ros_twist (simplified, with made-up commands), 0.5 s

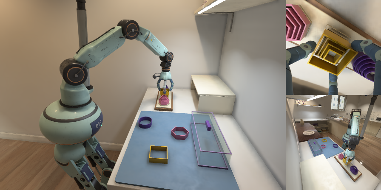R 441 410 91, -1 -1 -100, 0 100 -1, 71, tips 0 -42 147, 38 22 146, -39 22 146. Base. Camera 476 -740 525, -16 91 -38, 99 17 -2

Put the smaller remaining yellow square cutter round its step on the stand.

twist: {linear: {x: 0.001, y: 0.000, z: -0.065}, angular: {x: 0.00, y: 0.01, z: 0.01}}
gripper: {position: 0.057}
thumb: {thumb_x: 0.000, thumb_y: 0.000, thumb_z: 0.000}
index: {index_x: 0.000, index_y: 0.000, index_z: 0.000}
middle: {middle_x: 0.000, middle_y: 0.000, middle_z: 0.000}
cmd_vel: {linear: {x: 0.000, y: 0.000}, angular: {z: 0.000}}
